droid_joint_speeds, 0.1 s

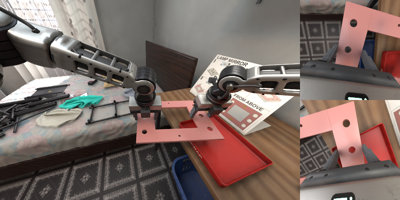R joints 115 46 -118 110 -91 65 55, 476 -186 861, 29 5 -96, 15 -99 0, 72. L joints 118 20 -118 109 93 -67 94, 439 58 861, 29 5 -96, 15 -99 0, 73. Torso joints 287. Base. Head 6 36. Camera 128 9 1177, 81 8 -58, 10 -99 0

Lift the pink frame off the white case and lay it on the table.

[0.00, 0.01, 0.00, 0.00, 0.00, 0.00, -0.01, 0.43, 0.00, -0.02, 0.02, -0.04, 0.03, -0.02, -0.02, 0.43, 0.000, 0.000, 0.000, 0.10, 0.00, 0.00]
